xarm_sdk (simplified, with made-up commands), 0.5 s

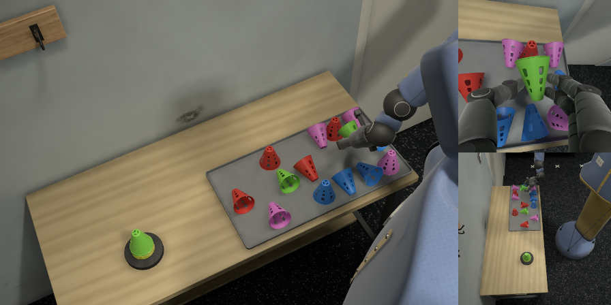R 448 -593 122, 42 -41 -81, -58 -81 11, 38, tips 0 -31 176, 15 31 178, -15 29 178. Base. Camera 56 487 1570, 39 -45 -80, -82 -57 -8
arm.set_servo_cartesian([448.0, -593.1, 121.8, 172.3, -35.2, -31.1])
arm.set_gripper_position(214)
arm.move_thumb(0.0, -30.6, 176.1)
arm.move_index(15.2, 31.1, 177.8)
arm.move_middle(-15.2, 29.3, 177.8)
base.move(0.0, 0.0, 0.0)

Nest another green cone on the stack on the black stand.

arm.set_servo_cartesian([466.8, -562.2, 132.2, 173.0, -33.8, -31.9])
arm.set_gripper_position(132)
arm.move_thumb(0.0, -23.0, 173.8)
arm.move_index(15.2, 24.6, 176.6)
arm.move_middle(-15.2, 23.3, 176.6)
